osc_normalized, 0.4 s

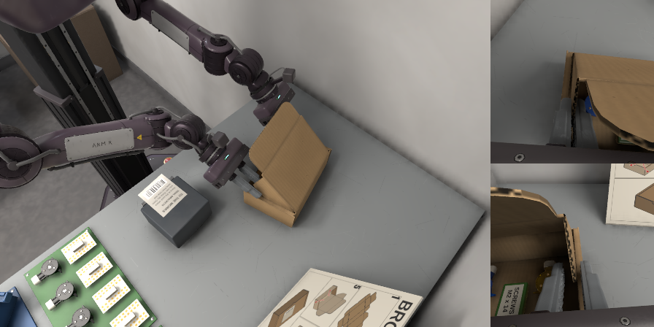R 521 -32 88, 89 -2 -46, -3 -100 -1, 17. L 527 160 94, 71 -2 -70, -1 -100 1, 2. Base. Camera 679 -349 749, -28 46 -84, 87 50 -2

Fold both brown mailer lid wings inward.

[-0.011, -0.001, -0.004, -0.026, -0.273, 0.003, 0.69, 0.001, 0.002, -0.002, 0.000, 0.000, 0.000, 1.00, 0.000, 0.000, 0.000]
